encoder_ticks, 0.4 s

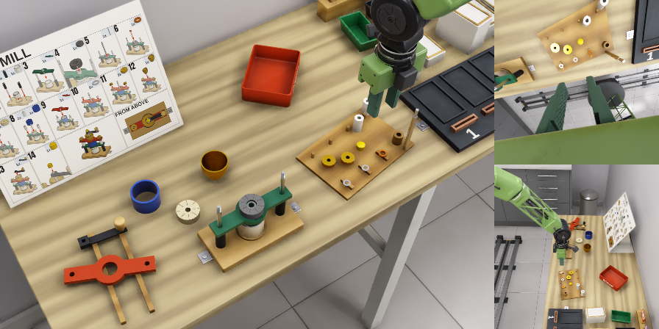R joints 11 32 112 0 36 15, 762 -138 193, 0 0 -100, -45 -89 0, 34. Torso joints 664. Base. Camera 576 704 1099, 30 -53 -79, -87 -50 1
2176,2417,3320,2052,2457,2222,34,664,0,0,2048

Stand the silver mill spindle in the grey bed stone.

2254,2414,3353,2051,2428,2149,30,663,0,0,2048
